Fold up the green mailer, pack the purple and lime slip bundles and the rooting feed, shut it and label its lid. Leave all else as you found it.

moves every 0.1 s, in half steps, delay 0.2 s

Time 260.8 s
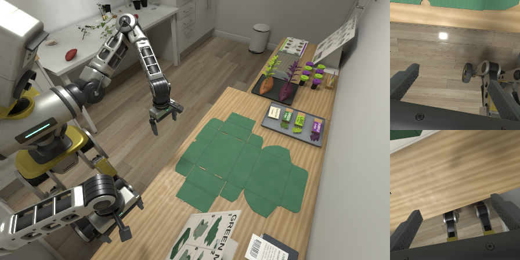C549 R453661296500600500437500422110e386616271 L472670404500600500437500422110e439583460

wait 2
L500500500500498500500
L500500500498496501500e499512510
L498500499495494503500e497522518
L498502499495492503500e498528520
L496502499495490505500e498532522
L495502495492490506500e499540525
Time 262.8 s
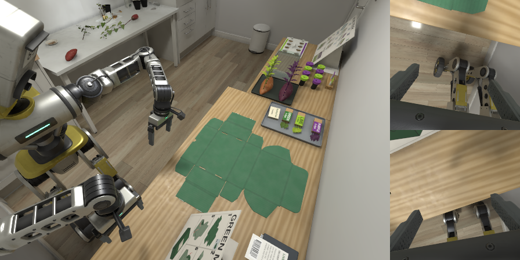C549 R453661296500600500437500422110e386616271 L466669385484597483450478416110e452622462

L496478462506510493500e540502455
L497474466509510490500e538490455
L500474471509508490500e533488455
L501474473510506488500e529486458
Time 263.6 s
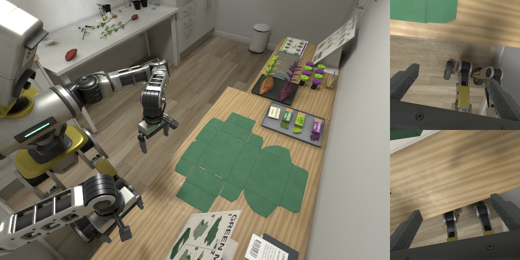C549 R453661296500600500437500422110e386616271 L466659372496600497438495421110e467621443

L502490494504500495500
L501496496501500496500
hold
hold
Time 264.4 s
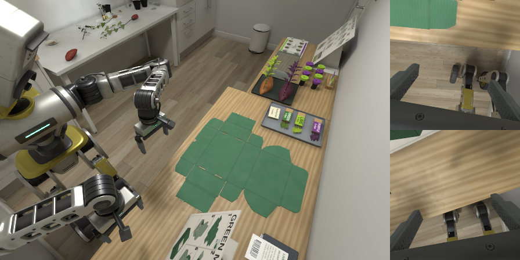C549 R453659296500600500437500422110e386614272 L466656370500600500438500422110e468619440

R499402502e498434520
R500404500e496420528
R500410500e497428532
R500444500e498456522
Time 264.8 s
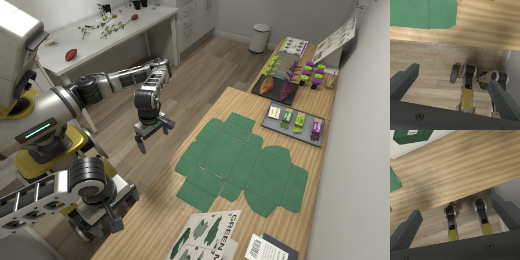C549 R453638296500600500437500422110e386599276 L466656370500600500438500422110e468619440

R500482500e500484508
hold
hold
hold
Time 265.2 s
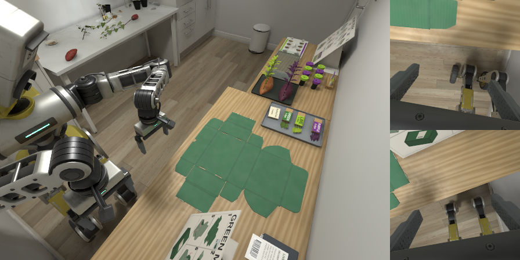C549 R453628296500600500437500422110e386594279 L466656370500600500438500422110e468619440

B500500504
B499500511
B498500520
B497500527
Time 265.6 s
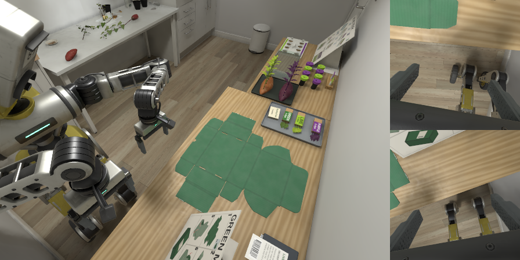C549 R454628299500600500439500421110e387594280 L466656373500600500440500420110e467619442

L499498502 B496500535
B495500542
R501500502 L499500502 B494500549
B494500555
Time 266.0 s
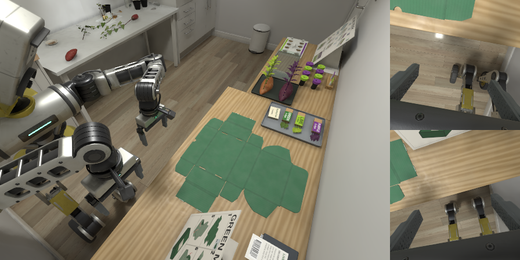C549 R461628312500600500449500414110e395594285 L464656387500600500449500414110e458619454

B494499560
B493499565
B492499570
L499500502 B492500574
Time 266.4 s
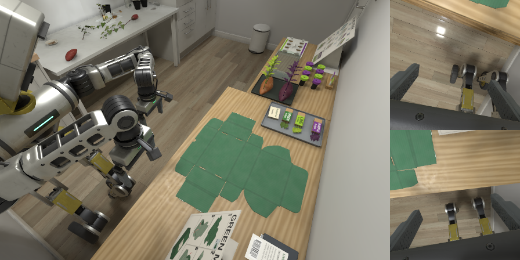C549 R468628331500600500464500407110e409594295 L458656405500600500464500407110e439619473

R499500502 B492500577
B491499579
B491499581
B491499581
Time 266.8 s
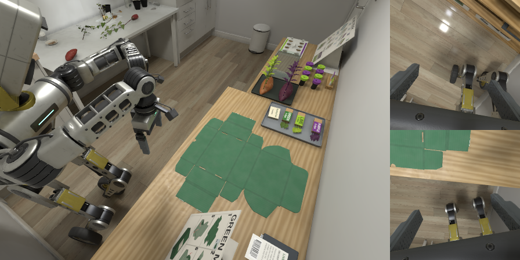C549 R471629361500600500486500401110e422594312 L444656431500600500487500401110e410619492

B491500581
B491500580
B492499579
B492499576
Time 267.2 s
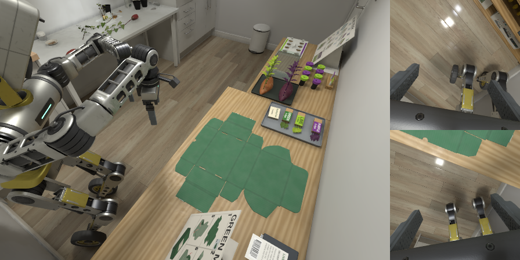C549 R466628395500600500514500401110e432594332 L421656455500600500515500401110e375619503

B492499573
B492500568
B493500564
B494500559
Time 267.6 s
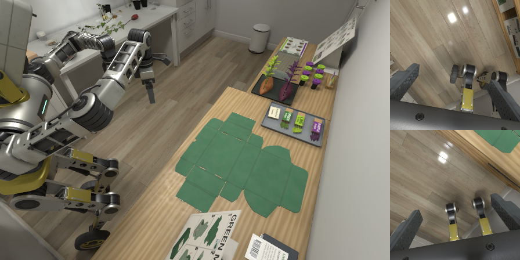C549 R457628418500600500534500406110e436594352 L401656468500600500534500406110e342619506

B495499553
B495499546
R501500498 B495500539
B496500532
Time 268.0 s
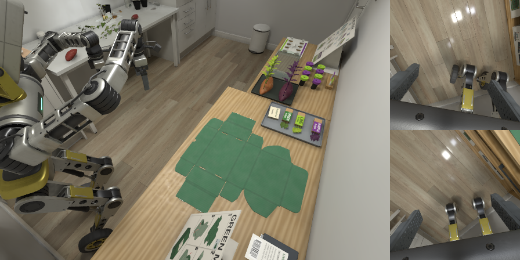C549 R446628435500600500549500413110e436594367 L383656475500600500549500413110e318619503

L502500501 B498500525
R502500499 B499500517
R502500499 L502500499 B499500509
B502500502
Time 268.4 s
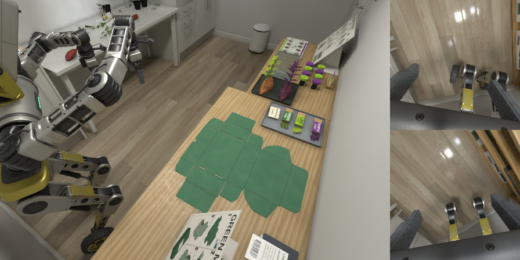C549 R440628443500600500556500417110e436594374 L374656478500600500556500417110e307619501

B509500499
B519500499
B529500500
B538500501
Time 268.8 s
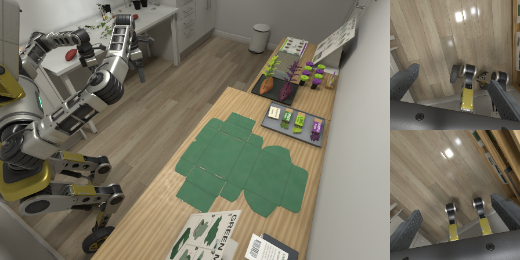C549 R443628445500600500556500417110e439594376 L376656480500600500556500417110e310619503

B546500501
B553500500
B559500499
B563500500
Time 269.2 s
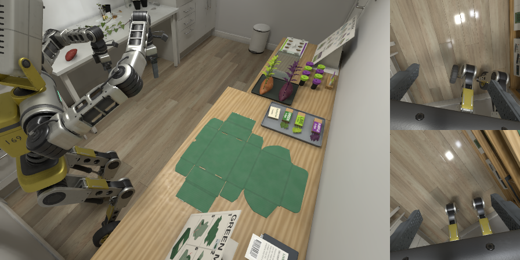C549 R462628458500600500556500417110e455594387 L396656493500600500556500417110e327619514

B565500500
B566500500
B566500500
B565500500
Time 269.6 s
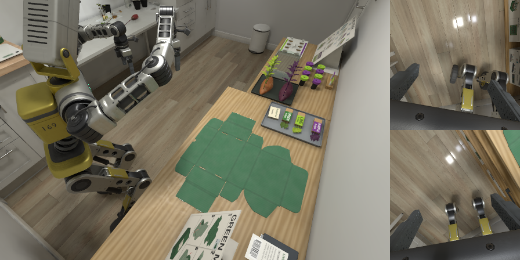C549 R483628472500600500556500417110e479594403 L417656507500600500556500417110e350619530

B561500500
B556500500
B550500500
B543500500
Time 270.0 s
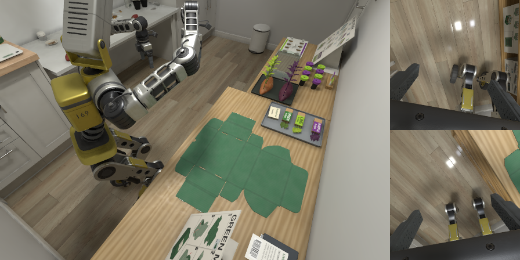C549 R506628488500600500556500417110e502594419 L440656522500600500556500417110e373619545

B535500500
B525500500
B515500500
R499498498 B506500499
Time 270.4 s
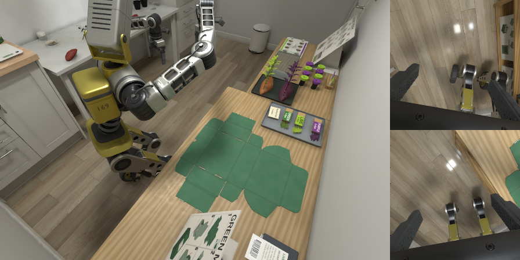C549 R520629497500600500556500417110e515594427 L454656532500600500556500417110e387619554

B501500495
B500500487
B500500477
L502500501 B500500467
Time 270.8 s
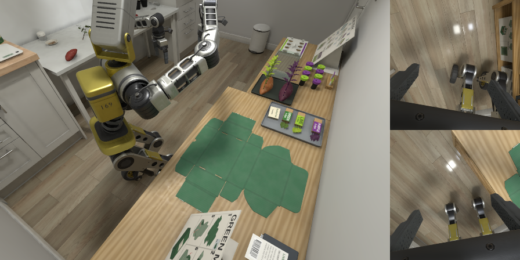C549 R522628494500600500554500416110e517594426 L457656531500600500554500416110e390619555

R501500498 L502500499500502500500 B500500458
B501500451
B501500444
B500500437
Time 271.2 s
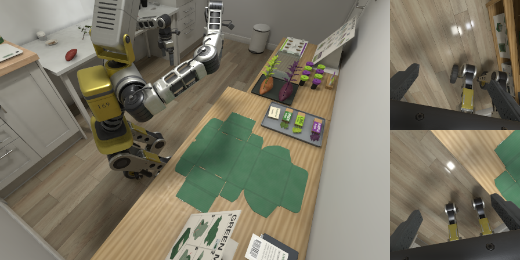C549 R530628480500600500542500409110e516594414 L471656525500600500541500409110e406619558

R501500498 B500500431
B500500427
B500500424
B500500422
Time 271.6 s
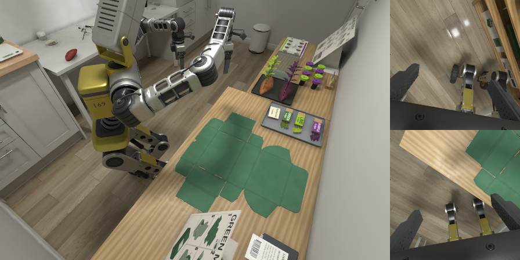C549 R539628454500600500521500402110e511594394 L491656511500600500521500402110e434619558

B500500421
B500500421
B500500422
B500500424
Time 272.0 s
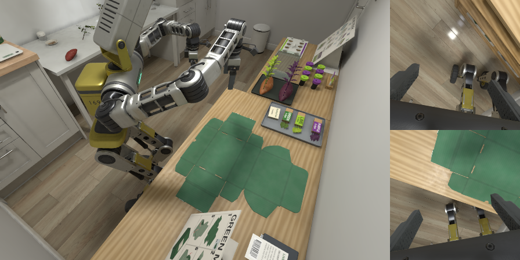C549 R542628424500600500497500400110e500594373 L509656491500600500496500400110e465619550

B500500428
B500500434
B500500440
B500500446
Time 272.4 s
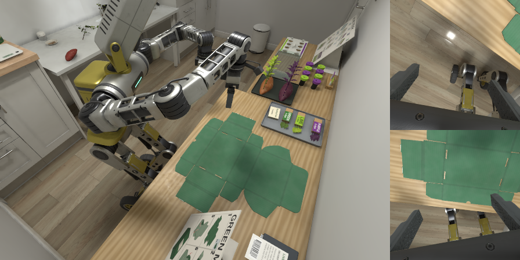C549 R539628400500600500478500403110e486594356 L519656473500600500477500403110e491619537

B500500453
B500500461
R501500502 B500500471
B500500480
